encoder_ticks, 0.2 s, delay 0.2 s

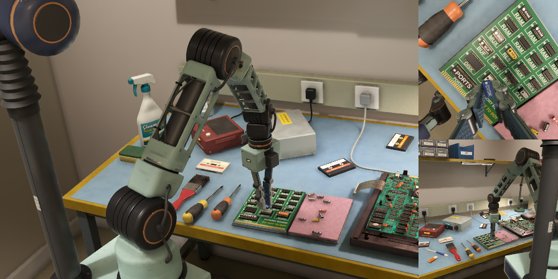R joints 7 39 18 104 -17 40 -60, 520 59 885, 0 0 -100, 99 -16 0, 14. Torso joints 378. Base. Camera -585 -769 1815, 65 60 -46, 63 -77 -10
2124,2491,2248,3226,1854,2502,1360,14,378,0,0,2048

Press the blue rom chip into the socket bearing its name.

2106,2507,2294,3222,1808,2508,1257,0,378,0,0,2048
